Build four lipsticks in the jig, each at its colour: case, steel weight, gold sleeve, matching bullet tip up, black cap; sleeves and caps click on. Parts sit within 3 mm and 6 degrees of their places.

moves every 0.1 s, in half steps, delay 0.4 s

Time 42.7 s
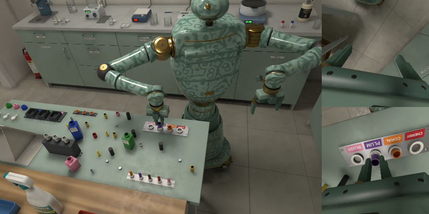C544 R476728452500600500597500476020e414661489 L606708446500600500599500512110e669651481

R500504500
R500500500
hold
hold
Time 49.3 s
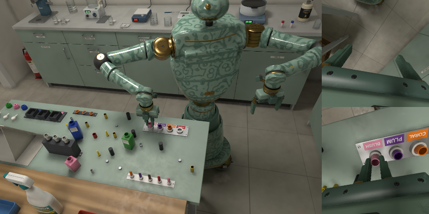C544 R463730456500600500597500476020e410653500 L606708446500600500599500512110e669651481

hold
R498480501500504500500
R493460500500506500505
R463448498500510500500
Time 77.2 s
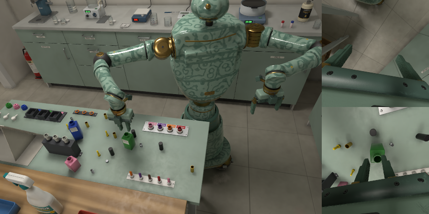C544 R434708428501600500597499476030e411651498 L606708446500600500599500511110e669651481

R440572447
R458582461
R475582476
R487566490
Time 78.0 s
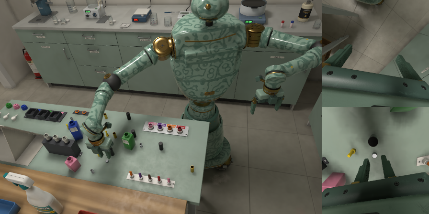C544 R411729406501600500597499476030e421670478 L606708446500600500599500511110e669651481

hold
R500512503
R500522503
R500520500
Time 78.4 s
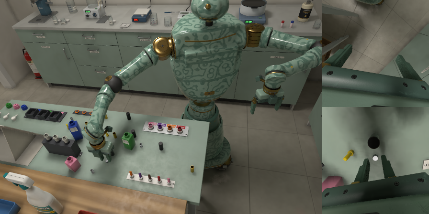C544 R410733405500600500597500476030e423672477 L606708446500600500599500512110e669651481

R502510499500500500470
R501504502
R500502503
hold
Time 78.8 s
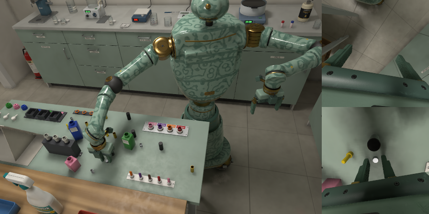C544 R410736406500600500597500476030e423673477 L606708446500600500599500511110e669651481

hold
R498484501
R501462502
R508430507
R518410514
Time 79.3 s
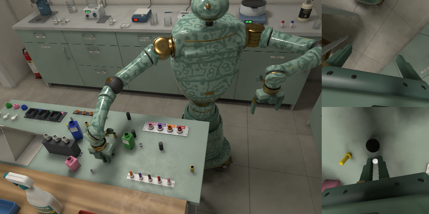C544 R410737405500600500597500476014e423674476 L606708446500600500599500512110e669651481

R532404523
R547410532
R564426542
R577444552
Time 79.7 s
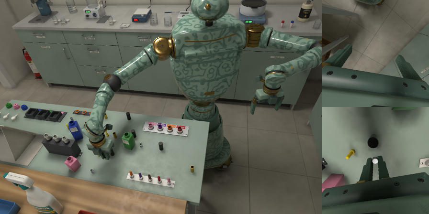C544 R411727406500600500597500476014e421671478 L606708446500600500599500511110e669651481

R586464561
R591478564
R593492563
R593502563500500497500
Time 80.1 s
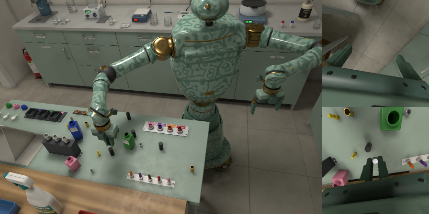C544 R422710413499600500597501476014e416662485 L606708446500600500599500512110e669651481

R593510563
R594514565
R593520563
R591526561
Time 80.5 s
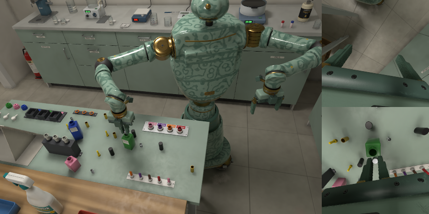C544 R440707426499600500597501476014e412656493 L606708446500600500599500512110e669651481

R588534561
R583542557
R569550548
R552556536
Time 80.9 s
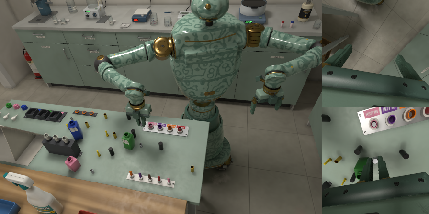C544 R458710439499600500597500476014e411654495 L606708446500600500599500512110e669651481

R531550522
R514538509
R502518503
R501506502
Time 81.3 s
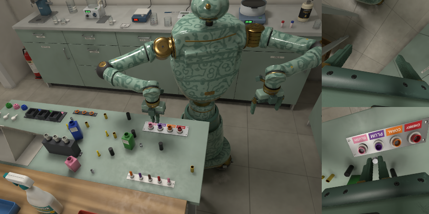C544 R473719450500600500597500476014e413660491 L606708446500600500599500511110e669651481

hold
hold
R497504500
R497510500
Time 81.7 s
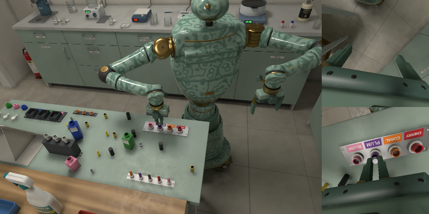C544 R476726452500600500597500476014e414665490 L606708446500600500599500511110e669651481

R500514500
R501514502500500500511
hold
hold
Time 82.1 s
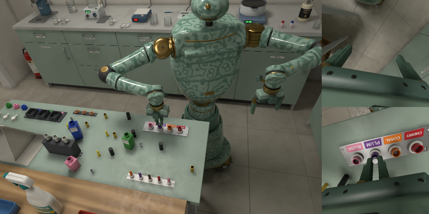C544 R476727452500600500597500476014e414665490 L606708446500600500599500512110e669651481

hold
R500500500
hold
hold
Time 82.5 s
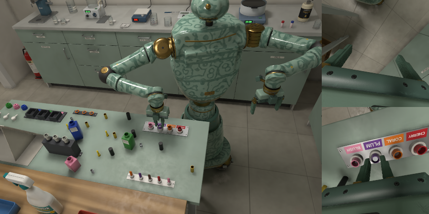C544 R476729452500600500597500476025e415666490 L606708446500600500599500512110e669651481

hold
R486488498
R468478497500502500505
R435474494500504500500
R408480491500506500500
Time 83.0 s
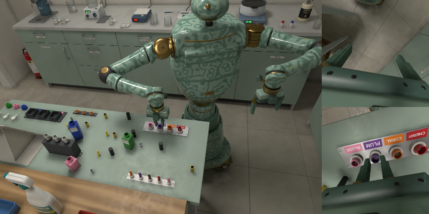C544 R476729452500600500597500476025e415666490 L606708446500600500599500511110e669651481

R392484489500506500500
R388486487500506500500
R386488485500506500500
R386490488500508500500
